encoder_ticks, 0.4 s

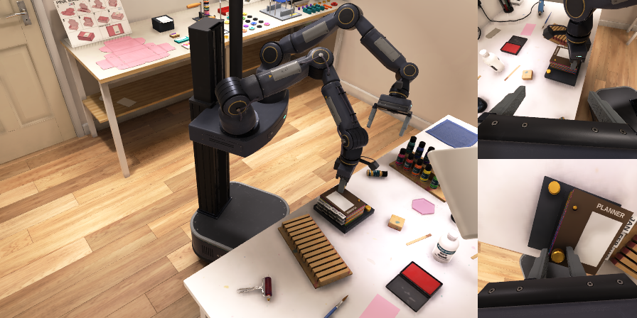R joints -43 88 -76 92 73 61 140, 511 -172 842, 0 0 -100, -4 -100 0, 31. L joints -3 54 2 67 28 63 69, 591 16 1013, -6 -72 -69, -98 17 -10, 110. Torso joints 572. Base. Camera 623 -1262 1826, -35 69 -64, 89 45 0
1555,3044,1186,3091,2875,2748,3643,31,2012,2667,2069,2810,2366,2764,2830,110,572,0,0,2048

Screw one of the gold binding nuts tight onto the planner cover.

1555,3045,1187,3092,2875,2747,3524,31,2012,2667,2069,2811,2366,2763,2830,110,572,0,0,2048
